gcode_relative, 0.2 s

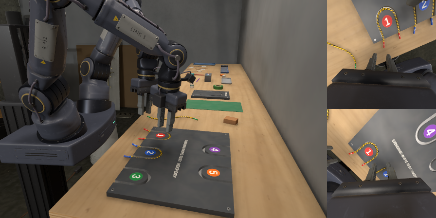R 430 -187 936, -11 10 -99, 75 -64 -14, 28. L 342 -55 937, -8 -10 -99, -60 -79 13, 28. Base. Camera 489 -828 1215, -9 94 -33, 100 9 -1

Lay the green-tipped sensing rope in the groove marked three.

T1 G91 G1 X13.9 Y29.6 Z-2.3 A-0.6 B-0.6 C7.8 S28.0
T2 G91 G1 X-1.6 Y22.6 Z-2.8 A0.3 B-0.4 C-0.9 S27.7
